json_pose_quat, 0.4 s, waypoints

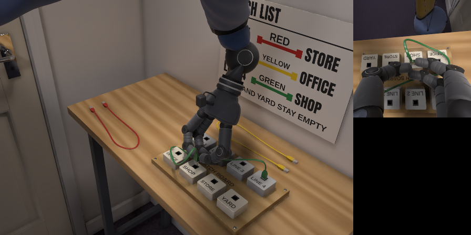R 435 -729 59, -41 28 -87, 71 69 -12, 0, tips 0 -12 160, 15 14 161, -15 1 156. Base. Camera -202 -790 605, 82 15 -55, 19 -98 1
{"arm": {"position": [0.435, -0.729, 0.059], "rotation": [0.255, -0.389, -0.884, -0.046], "gripper": 0.000, "thumb": [0.000, -0.012, 0.160], "index": [0.015, 0.014, 0.161], "middle": [-0.015, 0.001, 0.156]}, "base": [0.000, 0.000, 0.000]}

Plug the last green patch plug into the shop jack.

{"arm": {"position": [0.434, -0.728, 0.055], "rotation": [0.249, -0.393, -0.884, -0.046], "thumb": [0.000, 0.002, 0.150], "index": [0.015, -0.002, 0.152], "middle": [-0.015, -0.001, 0.155]}}
